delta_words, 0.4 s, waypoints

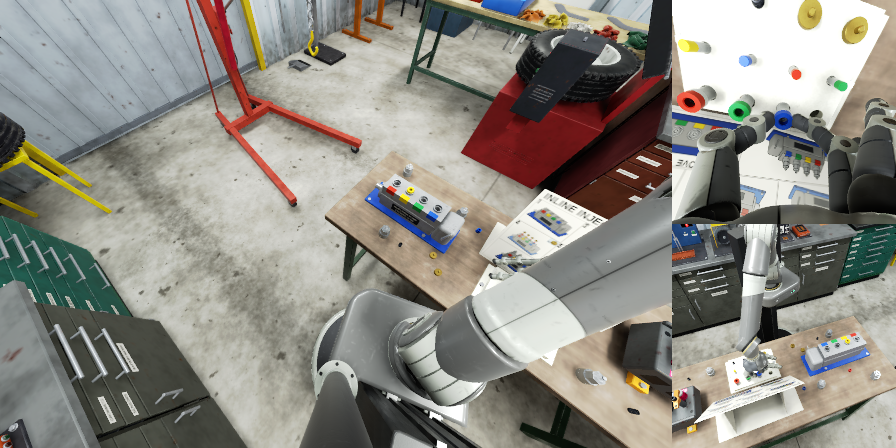R 641 749 185, -2 100 2, -86 -3 50, 20, tips 0 -24 175, 30 111 168, 0 20 176, -30 111 168. Base. Camera 820, 0 87 49, 100 0 0

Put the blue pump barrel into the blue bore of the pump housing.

R up 3 close 15t500510497i500489506m500486495r500488507 B500500500
